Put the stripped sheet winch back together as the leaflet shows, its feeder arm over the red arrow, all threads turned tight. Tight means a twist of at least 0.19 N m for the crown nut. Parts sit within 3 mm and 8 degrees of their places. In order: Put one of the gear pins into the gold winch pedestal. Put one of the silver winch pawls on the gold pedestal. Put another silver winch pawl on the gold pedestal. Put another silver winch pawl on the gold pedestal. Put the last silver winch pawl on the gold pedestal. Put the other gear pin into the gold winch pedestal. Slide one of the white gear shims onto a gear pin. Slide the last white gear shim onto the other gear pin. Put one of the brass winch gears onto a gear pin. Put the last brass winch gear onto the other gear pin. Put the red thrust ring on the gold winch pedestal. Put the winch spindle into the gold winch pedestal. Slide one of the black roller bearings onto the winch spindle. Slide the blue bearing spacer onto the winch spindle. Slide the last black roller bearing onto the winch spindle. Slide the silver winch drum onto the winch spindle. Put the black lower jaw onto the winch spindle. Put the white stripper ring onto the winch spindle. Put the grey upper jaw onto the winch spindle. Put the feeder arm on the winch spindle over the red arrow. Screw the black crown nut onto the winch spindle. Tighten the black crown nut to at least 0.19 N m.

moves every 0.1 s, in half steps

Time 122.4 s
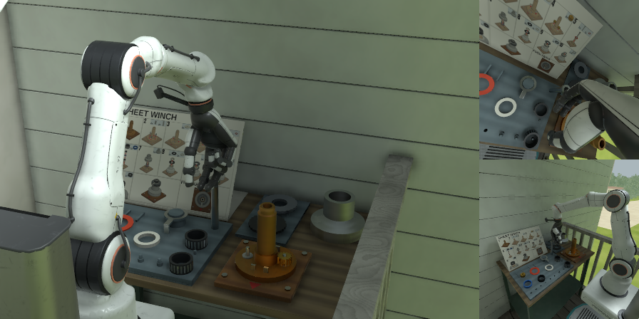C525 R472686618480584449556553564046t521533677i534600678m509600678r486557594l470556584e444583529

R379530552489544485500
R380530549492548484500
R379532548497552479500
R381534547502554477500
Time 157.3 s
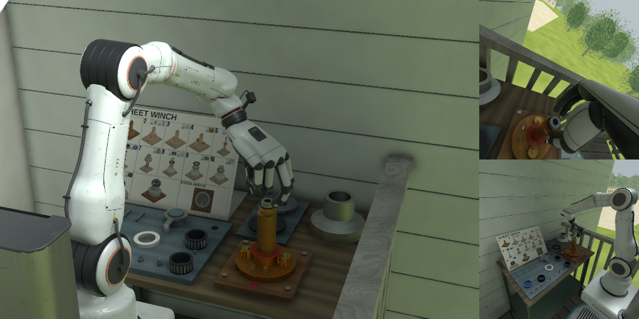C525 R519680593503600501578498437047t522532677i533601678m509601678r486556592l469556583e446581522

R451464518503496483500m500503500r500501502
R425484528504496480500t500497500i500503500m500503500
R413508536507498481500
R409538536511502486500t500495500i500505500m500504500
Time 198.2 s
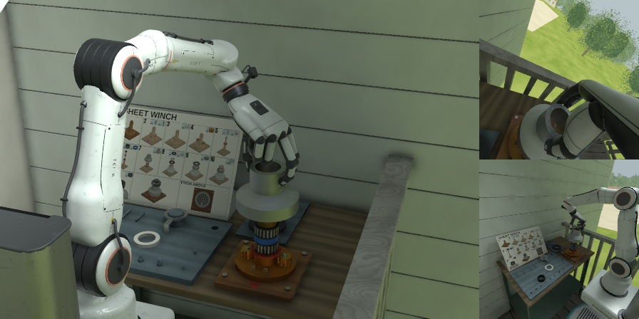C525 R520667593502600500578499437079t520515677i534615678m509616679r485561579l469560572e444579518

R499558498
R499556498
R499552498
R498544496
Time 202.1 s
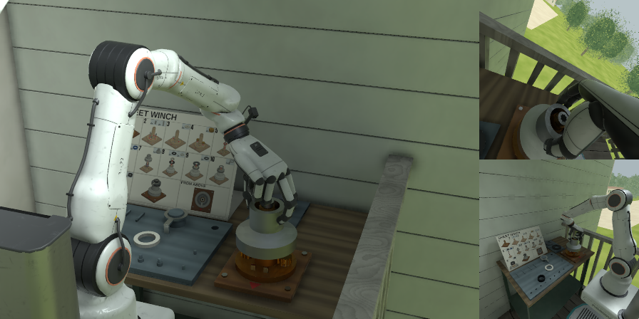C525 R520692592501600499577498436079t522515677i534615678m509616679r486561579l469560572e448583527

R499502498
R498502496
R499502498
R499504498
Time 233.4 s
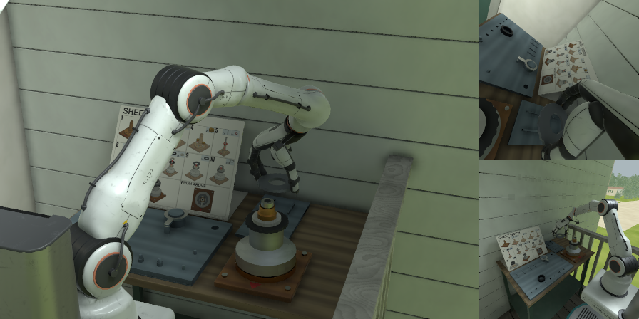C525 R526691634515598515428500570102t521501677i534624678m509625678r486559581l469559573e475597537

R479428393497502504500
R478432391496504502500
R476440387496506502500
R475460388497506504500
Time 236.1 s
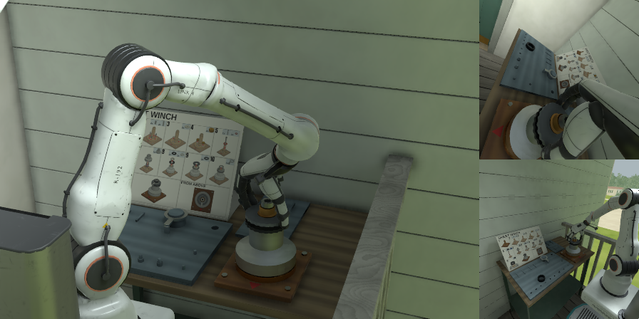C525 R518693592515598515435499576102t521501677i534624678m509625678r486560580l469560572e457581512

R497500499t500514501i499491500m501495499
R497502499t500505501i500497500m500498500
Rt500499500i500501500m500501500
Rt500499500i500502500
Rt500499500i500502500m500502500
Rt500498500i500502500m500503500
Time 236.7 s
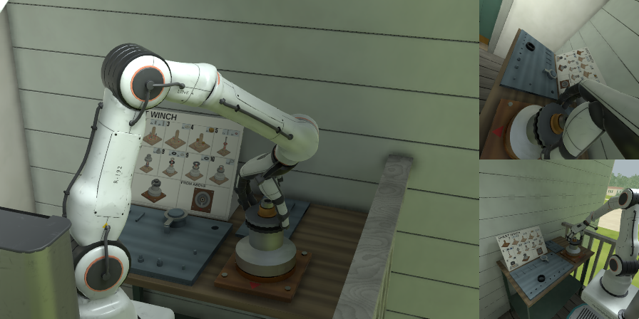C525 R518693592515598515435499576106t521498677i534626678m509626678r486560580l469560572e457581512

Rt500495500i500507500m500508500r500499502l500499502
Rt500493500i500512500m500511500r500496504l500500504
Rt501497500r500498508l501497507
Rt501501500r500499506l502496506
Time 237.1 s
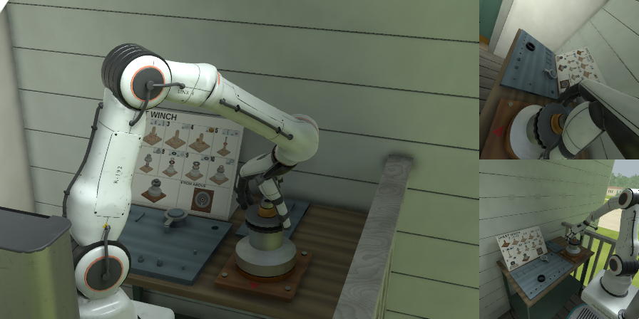C525 R518693592515598515435499576124t521492677i534637678m509637678r486557585l469558577e457581512

R500494500t500503500r500500504l501498506
R500478500r500500503l501499504
R497462499501502502500t500502500i500497500m500498500r500500506l500500504
R483458501497508508500t500503500i500498500r500500504
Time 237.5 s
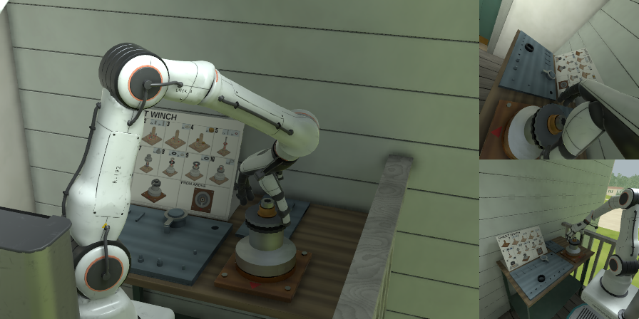C525 R518689593515598515435498576121t521495677i534637678m509638678r486557591l470555584e456580511

R465464505493516514500t500508501i500496500m500495500r500501500l500501498
R443474515491520519500t500504500i500497500r500500501l501500500
R430482526490520520500t500504500r499500500l501500500
R426492541489510514500t500499499i500498500m500498500r500500502l500500502
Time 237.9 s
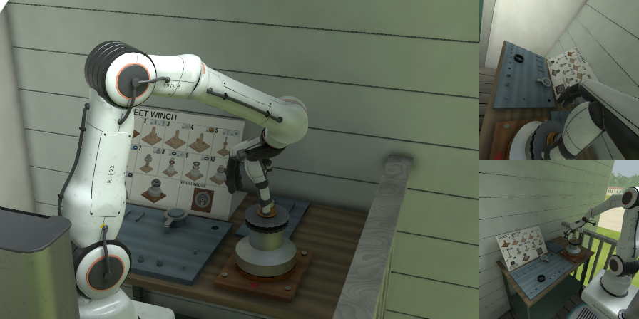C525 R507683595504600507447496584110t521501677i534633678m509633678r486557593l470556584e450579509

R423502553491498504500t500503500i500495500m500495500r500500501l500500501
R424514564494492501500t500504500i500495500m500495500
R428524569496490502500t500505500i500495500m500495500
R433534573497490504500t500504500i500495500m500495500
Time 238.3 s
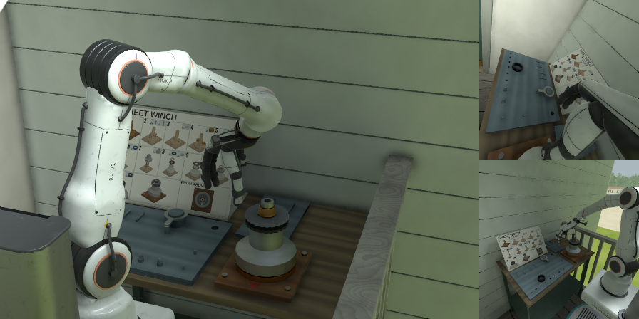C525 R491686608502600500444501583101t522505677i534627678m509628678r486557594l470556585e449579514

R435542574499490503500t500504500i500495500m500495500
R438550575502490504500t500504500i500495500m500496500
R438552575502492504500t500504500i500495500m500495500
R439554573504494503500t500504500i500496500m500496500
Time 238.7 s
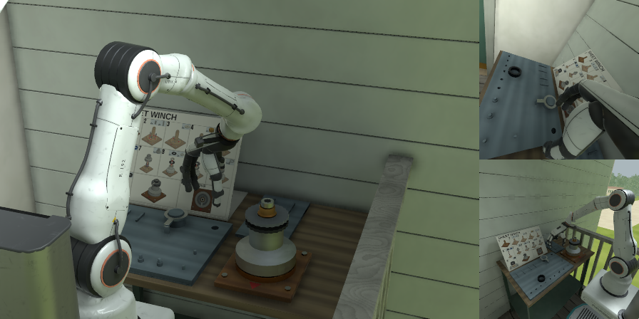C525 R477697624500600497438502578090t522510677i534621678m509622678r486557594l470556585e452583526

R440552570505494502500t500504500i500496500m500496500
R441556567t500504500
R447556562504496500500t500502500l500500499
R460550547t500508500i500495500m500495500r500500497l500500497
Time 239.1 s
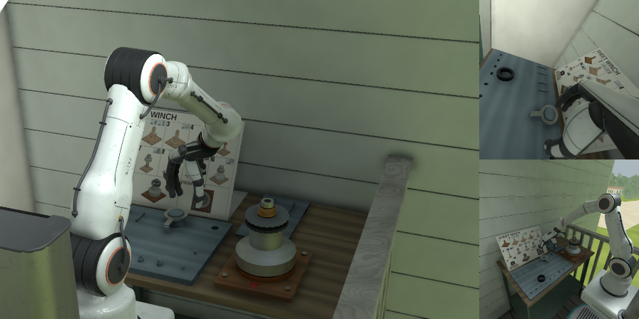C525 R464709639499600497435502576082t522514677i534617678m509618678r486557594l470556585e453589539

R474540530506498499500t500501500i500499500m500499500r499500500l501500500
R488522512i500501500r500500501l501500501
Rm500502500
Rt500499500
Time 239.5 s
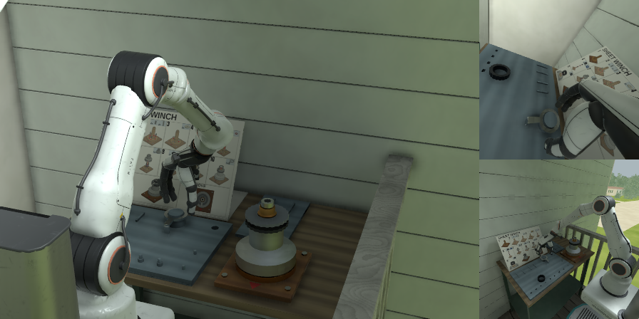C525 R460715643500600499434501575079t521516677i534616678m509617678r486557594l470555585e453592543

hold
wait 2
R502498499
hold
R502498499
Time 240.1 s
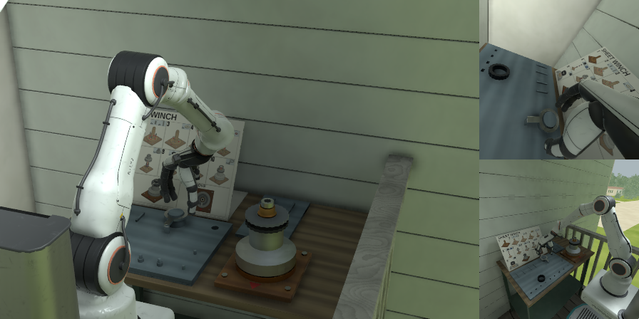C525 R460715643500600500435500576080t521516677i534617678m509617678r486557594l470556585e453592543

hold
hold
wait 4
R488514499
R479530499
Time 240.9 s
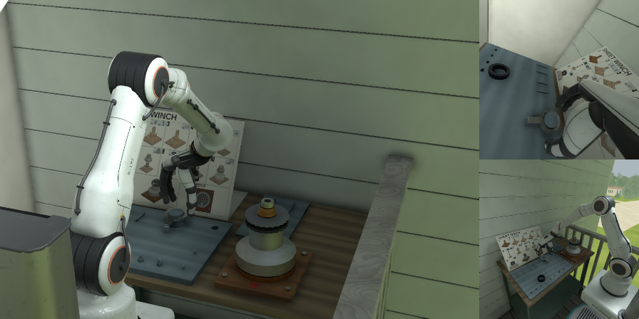C525 R459717643500600499434500576080t521516677i534617678m509617678r486557594l470556585e453592544

R480538500
R487536500t500503500i500497500m500497500
R495524498t500505500i500495500m500495500
R498508496501500502500t500505500i500495500m500495500
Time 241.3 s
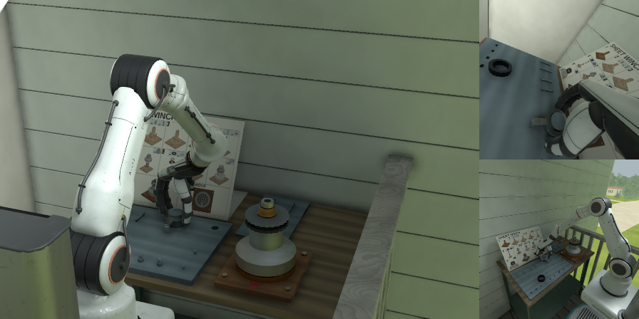C525 R456723643500600499434500576072t522519677i534613678m509613678r486557594l470556585e453594547

Rt500504500i500495500m500495500
Rt500504500i500495500m500495500
Rt500504500i500495500m500495500
Rt500504500i500495500m500499500
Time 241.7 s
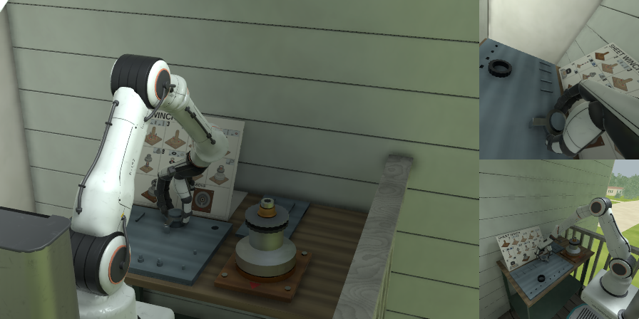C525 R456723643499600499435500576063t522523677i534607678m509608678r486557594l470556585e453594547

Rt500499500i500495500m500501500
Rt500504499i500498499m500497499r500500499
Rt500514498i499494499m500492498r500500496l500500497
Rt501524496i499490498m500488497l501500496
Rt502526495i499489498m500488497r500500496
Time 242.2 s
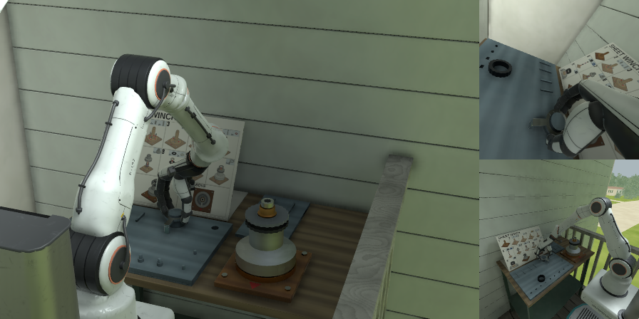C525 R456723643499600499435500576060t521525676i534605678m509607677r486557591l470556582e453594547

Rt502526495i499487498m500487497r500500496l501501496
R500494500r500500496
R501478497r500501496l501501497
R503458496r499501496l500501497
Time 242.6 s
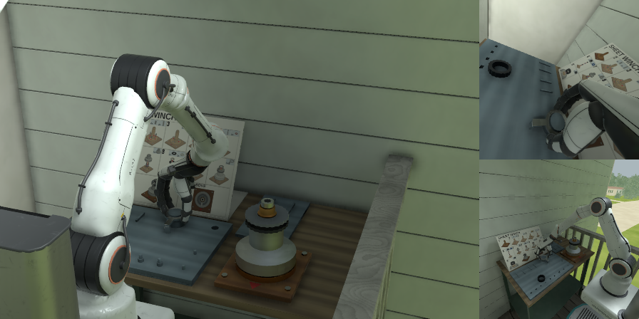C525 R456723644499600499434500576059t521525676i534605678m509607677r486557587l470557578e453594546

R516446486
R532442474500496500500r499501496l500501497
R556432454
R575426439498496501500r500501497l500501497
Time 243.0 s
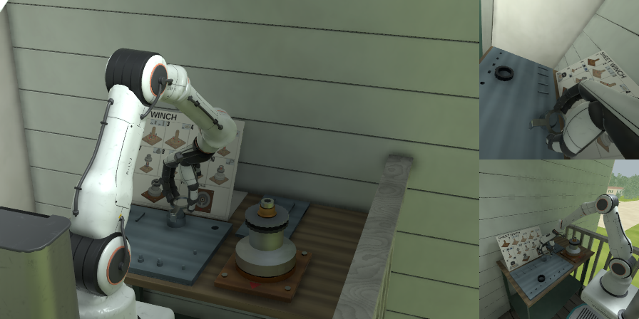C525 R463709638499600501433499574059t521525676i534605678m509607677r486558582l469558574e453589538

R586422429498496501500
R591422425497496499500r500502499l500501499
R593422421496498500500
R591426420
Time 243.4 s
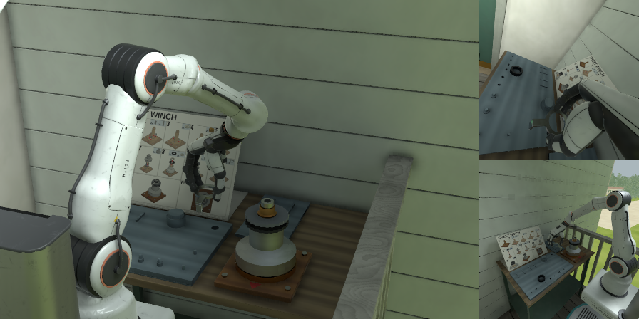C525 R482693623499600501432499573059t521525676i534605678m509607677r486560580l469559572e455584526

R591428420496502500500t503525495r499502499
R591430420496504500500
R593438419495506498500
R593452419
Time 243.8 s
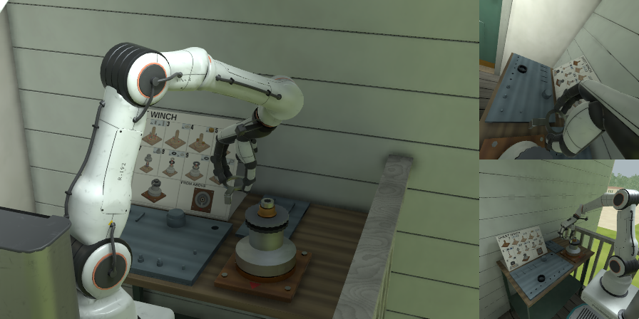C525 R502678607500600501434499575059t522525676i534605678m509606677r485561579l469559572e456582518

R588482424495504498500
R579510432494502501500
R553532453495502503500
R528542476
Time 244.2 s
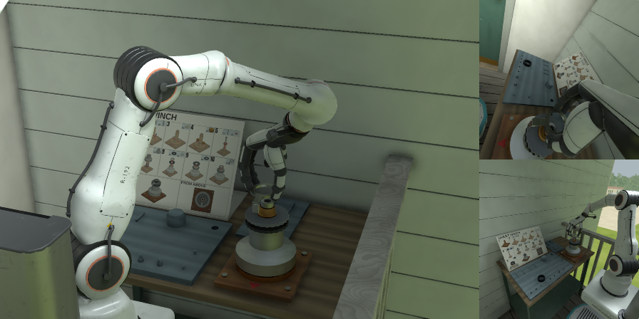C525 R518678593499600500435499576059t523525676i534605678m509606677r485561579l469559572e462583516

R509550491498500501500
R501548497
R499532498
hold
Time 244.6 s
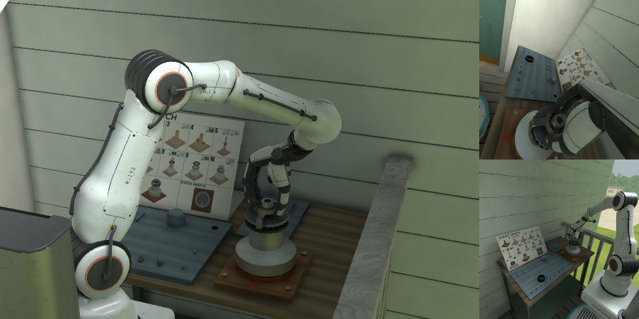C525 R519688592498600499435499576059t523525676i534605678m509606677r485561579l469559572e466585518

hold
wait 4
R497498499
hold
hold
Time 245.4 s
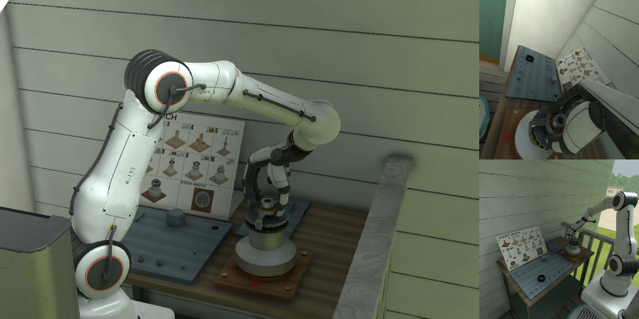C525 R519688592499600499435500576059t522525676i534605678m509606677r485561579l469559572e466585518

Rt501525495
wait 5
R499500498498500501500
R499502498496500502500
R500506500497498504500
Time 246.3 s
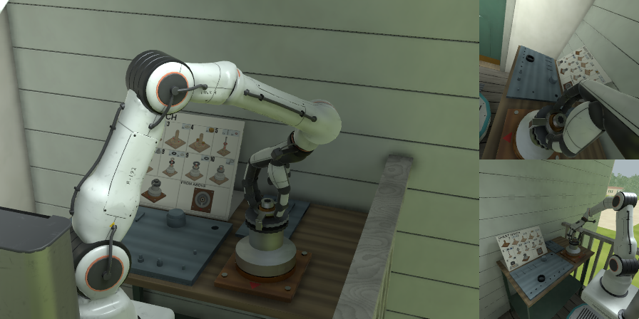C525 R519689592498600498435500576059t522525676i534605678m509606677r485561579l469559572e466585519

R500506500497498504500
R499504498497498504500
R499498498500500500500
hold
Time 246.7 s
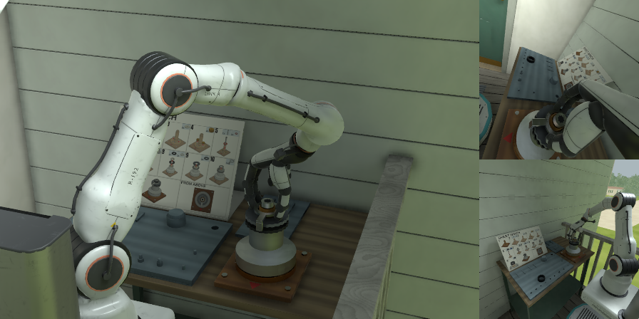C525 R519689592496600497435500576059t522525676i534605678m509606677r485561579l469559572e468586520

hold
R497498499
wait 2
Rt500520497i498490498m500490498
Rt500508499i499496499m500496499
Rt500499500i500501500m500501500
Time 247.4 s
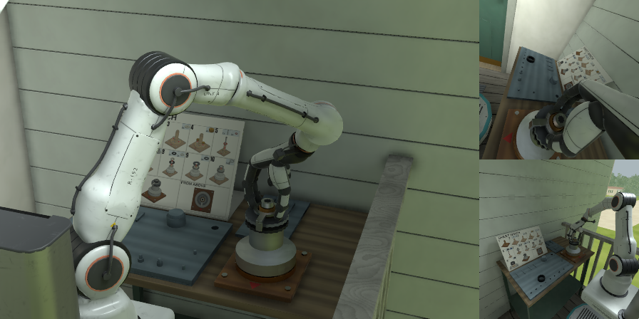C525 R519689592496600497435500576060t522524677i534605678m509606677r485561579l469559572e468586519

hold
Rt500499500i500502500m500502500
Rt500499500i500502500m500502500
Rt500496500i500506500m500505500r500499501l500499501
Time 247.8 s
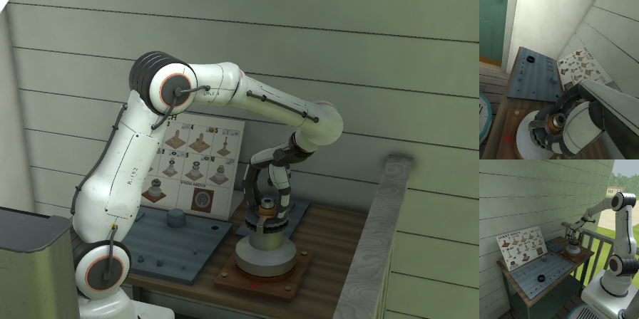C525 R519689592496600497435500576064t522522677i534607678m509609677r485561579l469559572e468586519

R499498498t500493500i500510500m500509500r501497504l501497504
Rr500498504l502496506
Rr500498509l501498507
R497494499t499499500
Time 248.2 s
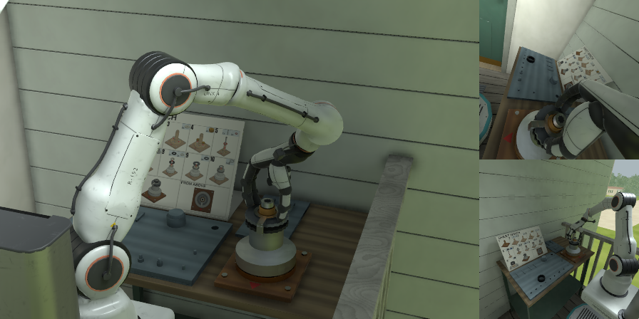C525 R519689592496600497435500576080t522516677i534617678m509617677r486558586l470556578e468586519

R497478499r500499503l500500503
R496462497t500501500i499499500m500499500r500500503l501500502
R481462493495502504500t500501500r500500503l501500502
R459470493493504510500m500500501r500500504l501500503
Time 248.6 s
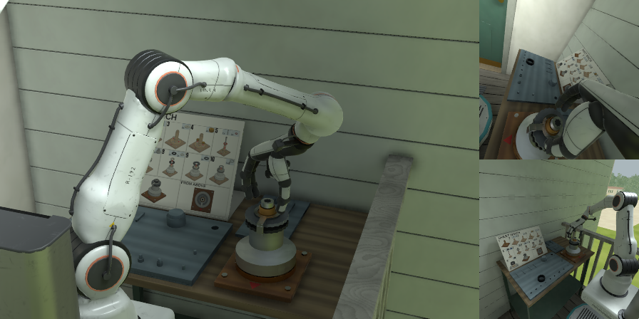C525 R519684592496600497435500576080t521516677i534617678m509617677r486557591l469556582e465585518

R428488498491500513500t500501500m500499500
R402504508490494511500m500500501
R387520522492484511500t500505500i500498500m500498500r500500499
R380528531494476507500t500502500r500499500
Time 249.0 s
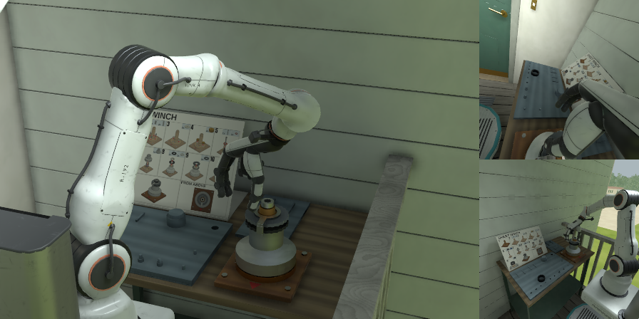C525 R502683592489599490433500574078t521517677i533616678m509617678r486557594l470555584e459583518

R376536538496472506500t500505500i500497500m500497499r500500499
R376536538498470505500t499500500i501500500m500499500r500500501
R379536539502468504500t500499500i501500500
R379538539505466502500t500499500i500499500m500499500
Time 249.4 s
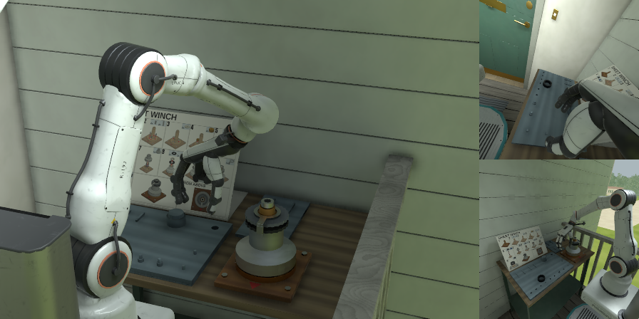C525 R472691601489598484417500555073t521520677i534614678m509614678r486557594l470555584e454583524

R380538536505468502500i500499500m500499500
R376540538507468501500
R378538537512468501500
R377540535512466501500
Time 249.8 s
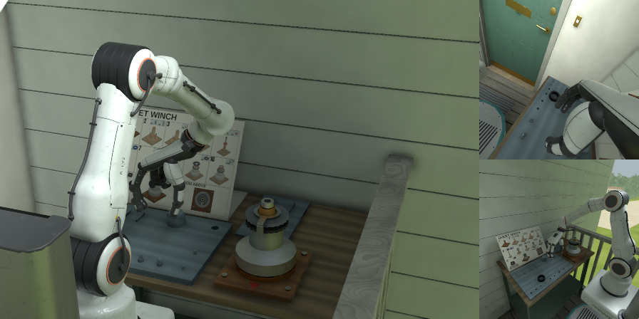C525 R446700609494599485406499533073t521519677i534613678m509613678r486557594l470555584e448584531

R379540534513466499500t500504500i500498500m500498500r500500499l500500499
R379542534515468500500t500501500i500499500m500499500r500500499l500500501
R385546532517470499500t500504500i499497500m500498500l500500499
R400548527515474500500t500499500i499500500m500501500r500500501l500500501
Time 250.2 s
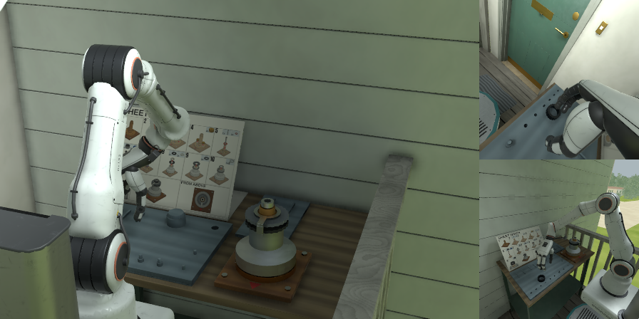C525 R420710616500600492400500509069t521522677i534612678m509612678r486557593l470555584e441587540

R423546520513482500500m500501500
R453538513510488502500i500501500
R480522505l501500500
Rm500499500
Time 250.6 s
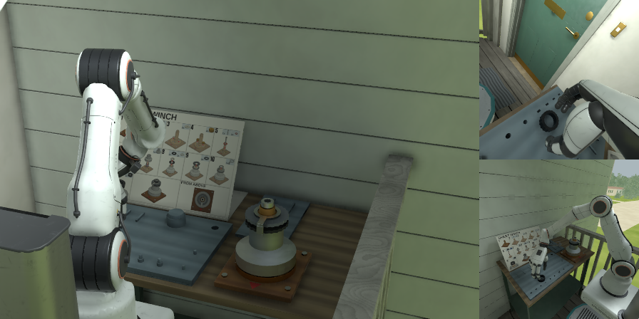C525 R408718620501600497400501498070t521521677i533612678m509613678r486557594l470555585e437591545

hold
R502498499503500501500
hold
R500500496
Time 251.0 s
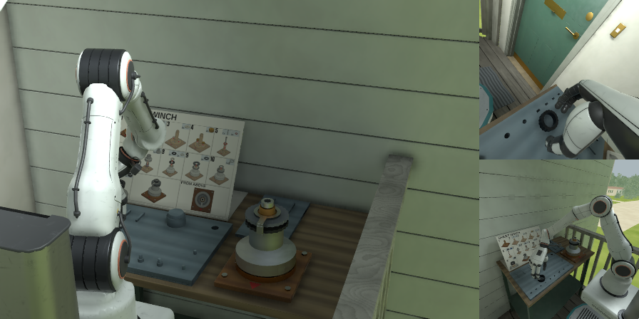C525 R408718620500600499400500498070t521521677i533612678m509612678r486557594l470555585e437590545

R496512491503500501500
R489528485
R487538486503500501500
R493536490t500503500i501497500m500497500
